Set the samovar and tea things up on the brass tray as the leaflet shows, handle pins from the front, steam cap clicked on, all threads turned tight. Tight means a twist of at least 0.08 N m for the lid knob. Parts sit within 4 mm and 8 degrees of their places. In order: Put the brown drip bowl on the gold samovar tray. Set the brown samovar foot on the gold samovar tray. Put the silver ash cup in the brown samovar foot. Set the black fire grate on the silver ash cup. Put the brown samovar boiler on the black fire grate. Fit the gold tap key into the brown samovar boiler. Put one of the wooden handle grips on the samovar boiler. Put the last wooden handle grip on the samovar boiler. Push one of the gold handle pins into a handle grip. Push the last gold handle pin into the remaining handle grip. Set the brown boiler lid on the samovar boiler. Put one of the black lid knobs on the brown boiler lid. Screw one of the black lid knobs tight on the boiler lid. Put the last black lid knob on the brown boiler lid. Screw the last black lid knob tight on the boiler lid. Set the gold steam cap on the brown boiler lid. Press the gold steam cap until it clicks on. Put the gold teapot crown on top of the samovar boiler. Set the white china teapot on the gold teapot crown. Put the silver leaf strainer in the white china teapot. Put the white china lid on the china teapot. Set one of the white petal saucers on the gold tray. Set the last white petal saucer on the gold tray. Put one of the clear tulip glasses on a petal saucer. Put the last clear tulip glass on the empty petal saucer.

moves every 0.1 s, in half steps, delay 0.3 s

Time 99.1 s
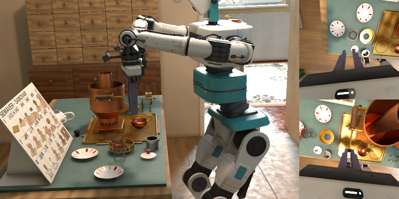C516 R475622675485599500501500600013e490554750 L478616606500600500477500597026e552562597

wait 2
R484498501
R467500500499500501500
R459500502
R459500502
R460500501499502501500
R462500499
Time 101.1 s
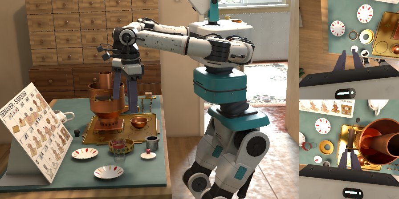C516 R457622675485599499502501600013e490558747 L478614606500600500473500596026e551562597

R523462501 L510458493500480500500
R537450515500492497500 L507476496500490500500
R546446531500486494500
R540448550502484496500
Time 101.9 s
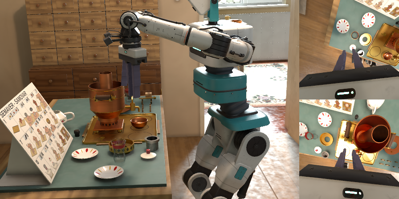C516 R467608683487599498492501600025e488550756 L480601606500600500452500588026e551557598

hold
hold
hold
hold
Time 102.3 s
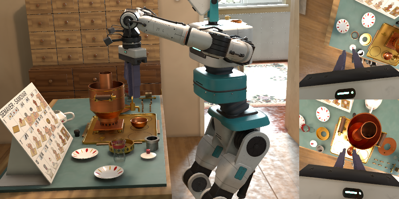C516 R469605692487599497483500599028e486546768 L480601606500600500452500588026e551557598

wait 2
B500500499
B500500492
B500500480
R500500503 B500500465
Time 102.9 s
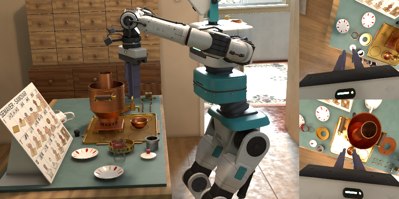C516 R469605692487599498483500599028e487546768 L480601606500600500452500588026e551557598

R498500504 B500500452
L497500503 B500500441
B500500433
B500500428
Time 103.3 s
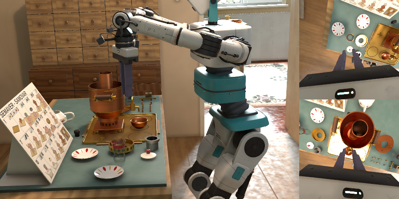C516 R467605701487599499491500600028e489546773 L471601614500600500459500591026e544557600

B500500427
R501500501 L501498501 B500500429
B500500434
R500500500 L500500500 B500500441
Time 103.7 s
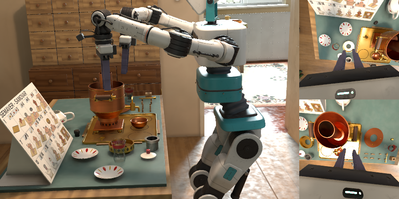C516 R464605726487599501511500599028e500546791 L450601640500600500479500598026e520557611

B500500452
L500500497 B500500465
R500500497 B500500479
L500500497
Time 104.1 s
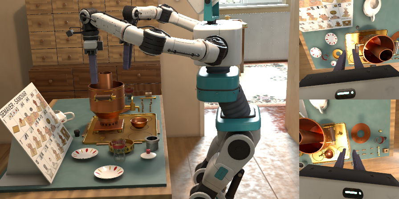C516 R467605749488599504530500595028e515546807 L436601667500600500498500600026e498557626

R499500496 L502500496
hold
R500500500 L500500500
hold
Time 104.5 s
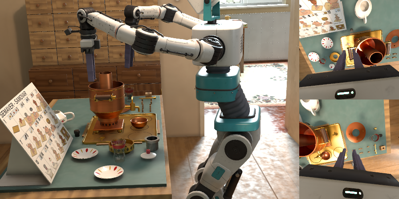C516 R468605755488599504535500594028e521547812 L433601675500600500503500600026e491557633

hold
hold
R513520523500496500500
R526542547500492500500
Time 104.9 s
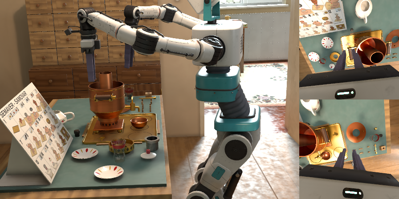C516 R468605755488599505535500594028e521547811 L434601675500600500503500600026e491557632

R535556563500488500500
R539560567500486500500
R543564569500484500500
R541564570500484500500
